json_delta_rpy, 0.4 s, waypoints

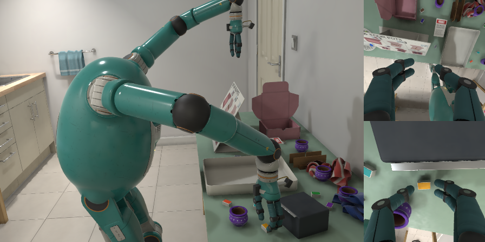R 491 -328 34, -1 0 -100, 36 -93 0, 40, tips 0 -29 145, 12 28 147, -12 28 147. L 500 324 473, 0 0 -100, 9 -100 0, 41, tips 0 30 146, 12 -28 147, -12 -28 147. Base. Camera 279 -1230 660, -3 95 -30, 100 1 -7

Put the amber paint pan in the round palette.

{"right": {"position": {"x": 0.1, "y": 0.0, "z": -12.7}, "rotation": {"roll": 0.0, "pitch": -0.1, "yaw": 0.0}, "grip": 0.23, "thumb": {"thumb_x": 0.0, "thumb_y": 5.7, "thumb_z": 0.2}, "index": {"index_x": 0.0, "index_y": -5.4, "index_z": -0.1}, "middle": {"middle_x": 0.0, "middle_y": -5.5, "middle_z": -0.1}}, "left": {"position": {"x": -0.2, "y": -0.2, "z": 0.2}, "thumb": {"thumb_x": 0.0, "thumb_y": -0.4, "thumb_z": 0.2}, "index": {"index_x": 0.0, "index_y": -0.4, "index_z": 0.1}, "middle": {"middle_x": 0.0, "middle_y": -0.4, "middle_z": 0.1}}, "base": {"forward": 0.0, "left": 0.2, "turn_left": 0.0}}
